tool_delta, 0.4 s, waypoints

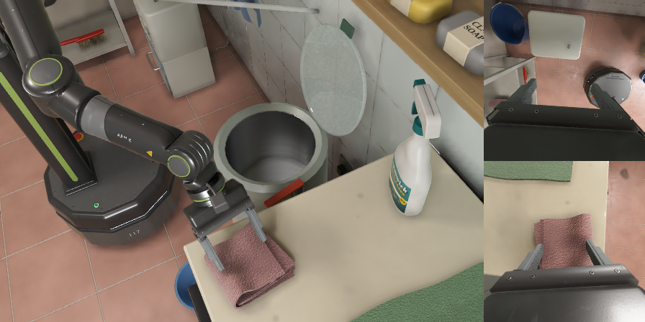R -108 794 390, 30 84 -45, -83 0 -55, 85. L -595 779 1790, 0 100 0, 39 0 -92, 110. Camera 1696, -10 80 59, 99 13 0

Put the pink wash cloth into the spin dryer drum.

R494500524500501500500 L500500500500500500500
